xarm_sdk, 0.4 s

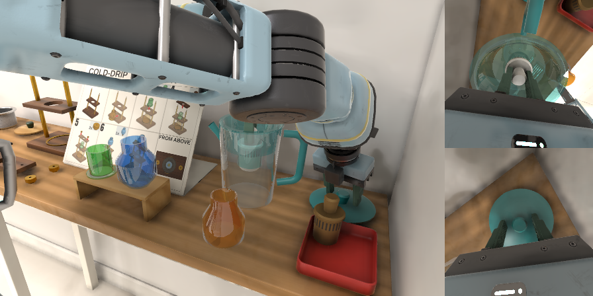R 680 -218 35, 36 4 -93, 11 -99 1, 53. L 541 -50 161, 0 -1 -100, -80 -60 1, 26. Base. Camera 97 -513 412, 56 72 -41, 79 -62 0
right.set_servo_cartesian([680.1, -217.7, 34.7, 179.6, -21.4, 6.7])
right.set_gripper_position(407)
left.set_servo_cartesian([540.7, -49.8, 161.0, 179.6, -0.7, -52.9])
left.set_gripper_position(205)
base.move(0.0, 0.0, 0.0)

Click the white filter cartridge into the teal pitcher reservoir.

right.set_servo_cartesian([679.4, -217.8, 32.2, 179.6, -21.4, 6.7])
right.set_gripper_position(98)
left.set_servo_cartesian([540.4, -48.9, 160.0, 179.2, -0.1, -52.9])
left.set_gripper_position(382)
base.move(0.0, -0.1, 0.0)
